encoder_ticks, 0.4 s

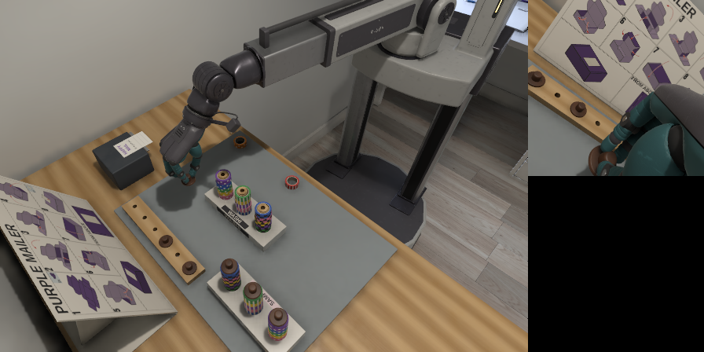R joints 17 90 153 4 -53 -7, 770 -190 144, 1 0 -100, 98 -20 1, 6, tips 16 35 122, 23 57 122, 6 56 123, -8 28 65, -17 31 57. Torso joints 701. Base. Camera 1087 303 805, -49 -41 -77, -62 78 -1
2239,3074,153,2096,1447,1969,6,16,35,122,23,57,122,6,56,123,-8,28,65,-17,31,57,701,0,0,2048

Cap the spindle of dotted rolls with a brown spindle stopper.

2209,3104,79,2063,1412,2022,0,17,48,117,22,49,119,5,48,120,-8,28,64,-16,31,57,701,0,0,2048
